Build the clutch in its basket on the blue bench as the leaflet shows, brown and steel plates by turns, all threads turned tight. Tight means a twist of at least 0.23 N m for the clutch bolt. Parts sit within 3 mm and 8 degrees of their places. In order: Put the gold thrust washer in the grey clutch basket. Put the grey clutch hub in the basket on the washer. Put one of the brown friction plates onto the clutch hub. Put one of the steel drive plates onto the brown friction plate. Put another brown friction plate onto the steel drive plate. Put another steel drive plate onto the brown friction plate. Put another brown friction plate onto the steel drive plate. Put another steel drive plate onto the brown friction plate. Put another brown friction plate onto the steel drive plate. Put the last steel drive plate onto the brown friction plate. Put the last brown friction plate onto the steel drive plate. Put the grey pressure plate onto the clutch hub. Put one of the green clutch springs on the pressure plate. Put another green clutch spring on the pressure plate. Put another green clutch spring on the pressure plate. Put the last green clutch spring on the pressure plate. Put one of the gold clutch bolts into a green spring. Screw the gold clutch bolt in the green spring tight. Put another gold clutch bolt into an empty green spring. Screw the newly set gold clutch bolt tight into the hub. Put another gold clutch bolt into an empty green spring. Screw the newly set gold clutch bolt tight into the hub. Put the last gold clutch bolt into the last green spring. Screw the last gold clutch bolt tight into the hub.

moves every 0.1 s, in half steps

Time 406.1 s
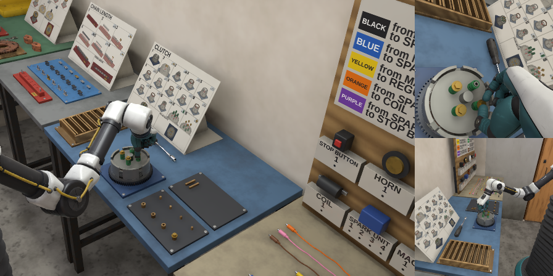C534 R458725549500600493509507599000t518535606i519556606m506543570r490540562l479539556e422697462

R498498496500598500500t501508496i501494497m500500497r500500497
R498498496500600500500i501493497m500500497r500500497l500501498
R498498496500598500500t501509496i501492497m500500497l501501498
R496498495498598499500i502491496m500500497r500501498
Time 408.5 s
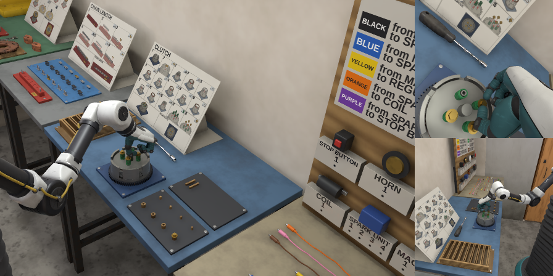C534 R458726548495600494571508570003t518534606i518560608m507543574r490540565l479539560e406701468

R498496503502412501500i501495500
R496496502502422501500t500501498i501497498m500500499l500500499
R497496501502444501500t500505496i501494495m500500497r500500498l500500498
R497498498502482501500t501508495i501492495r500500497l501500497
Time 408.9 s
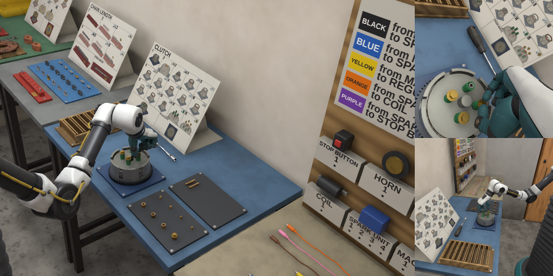C534 R458726549498600493531507595000t518535605i519557606m507543572r490540565l479539558e416700463

R498496499500522500500t501505498i501496498m500500497
R497496498500562500500t501507497i501495498m500500497r500500497l501501497
R497498498500586500500t501508497i501494498m500500497r500500497
R496498495500596500500t501509496i501493497m500500497l500500498
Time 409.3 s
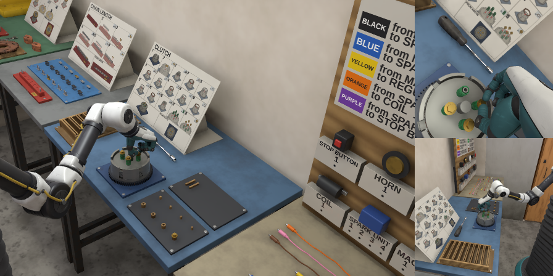C534 R458725548495600495570507571000t518536606i519557607m507543569r491540561l479540555e410701465

R496498495500598500500i502492496m500500497r500500497l500500498
R495500497498598499500t501510494i502491495m500500497l500500498
R495500497498600499500t501511494i501490495m500500497l500501498
R494500498498598499500r499501498
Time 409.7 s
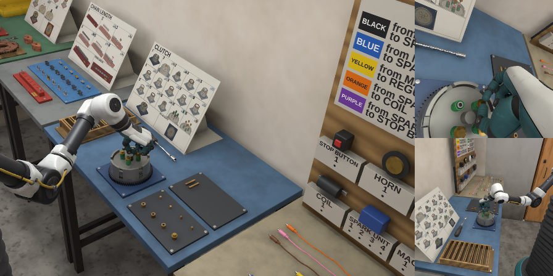C534 R458725548493600500599507509000t518536606i518557607m507543565r491540558l479540553e401699476

R495498497498592499500m500501498l500501499
R495498497498572499500
R495498497498550499500t500507497i501494497
R497498498500526500500t500501499i500499499m500499501
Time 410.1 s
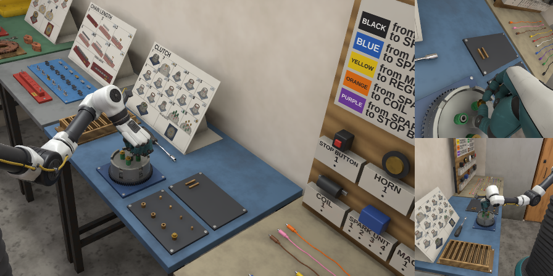C534 R458725548494600502593507463000t517536606i519557607m507544564r490541557l479541552e400691485

R497498498t500498500i500502500r500500501
Rt500496500i499504500
hold
Rm500500502r500500501l500499501
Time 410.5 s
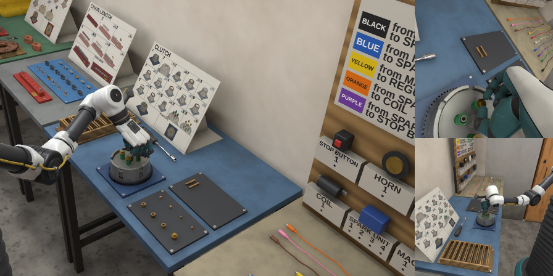C534 R457726548493600502592507462004t517533606i518561607m507543565r490541558l479541552e400691486

Ri500501500m500500505r500499504l500500503
Rm500500506l500499503
Rm499500506r500499503
Rm499500504r500500502l501498503
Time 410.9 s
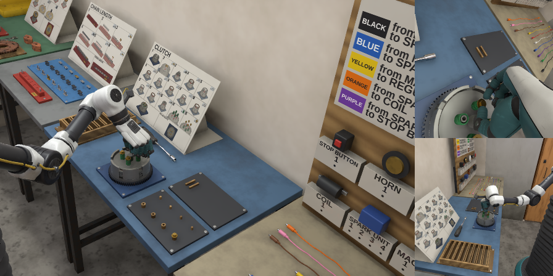C534 R457726548493600502592507462005t517532606i518561607m506543572r490539562l478539555e400691486

Rr500500502
R498496499500486500500m500501502r500500502l501499502
R498496499500456500500r500500502l500500502
R500498500500426500500
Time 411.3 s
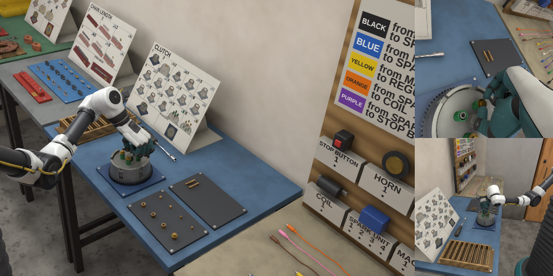C534 R458726548493600501598507482005t517532606i518562607m506544574r490539565l479538558e400693484

R501496498500404500500r500501501
R500496500500392500500r500501501l500501501
R499496502503390499500
R499496502502388501500
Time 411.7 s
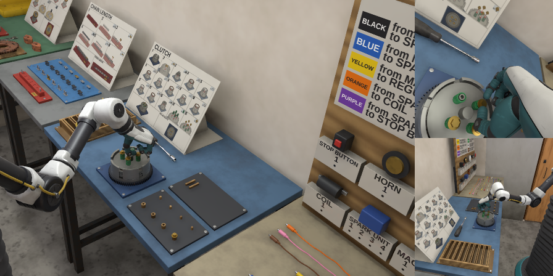C534 R458726548494600495582507556006t517532606i518562607m506544574r490540566l478539560e404701471

R499496502502386501500
R498496503502388501500t500505500i500496500
R496496502502388501500
R496494502502394501500i500495500
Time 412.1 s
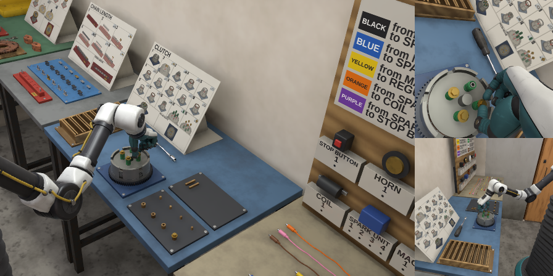C534 R458726548500600492515508599002t518535607i518560608m506544574r490540566l478539560e417699462

R496496502502406501500t500500499i500498499
R496496502501434503500t501502498i501496498m500500498r500500498l501500498
R497496501501476503500m500500497r500500497
R498496499501520503500t500503499i500497499m500500497l500500497
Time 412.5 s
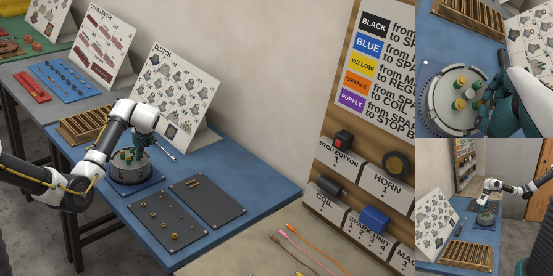C534 R458726549501600493480507598000t518535606i519557607m506544572r490540564l479539558e425694464

R497496498500560500500t500504499i500497499m500500497r500501498
R498498496500586500500t500505498i501496498r500501498l500501498
R498498496500596500500t501506497m500500498r500501498
R498498496500598500500t501507497i501495497m500500498r500501497l500501498
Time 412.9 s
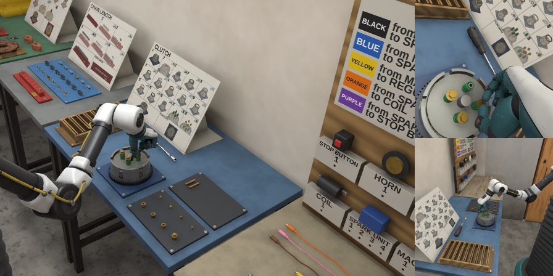C534 R458725548497600494539507592000t517535606i519557607m506544569r490541561l479540555e417700462

R498498496498598499500i501494497m500500498
R495498497498600499500t502508496i501493497m500500498l500500498
R495498497498598499500
R495498497498590499500t501509495i501492496m500501498r500500498l500501499
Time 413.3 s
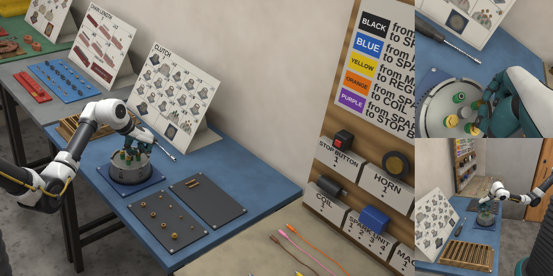C534 R458725548493600497589507544000t518536606i519557607m506544567r490542559l478540553e405701470

R495498497498572499500t501510495i501491495m500501498l500501499
R496498500498548499500t501506497i501495497m500500499r500500499
R497498498498524499500t500501500i500499500m500499501r500500501l500499500
Rt500498500i500502500l500499501
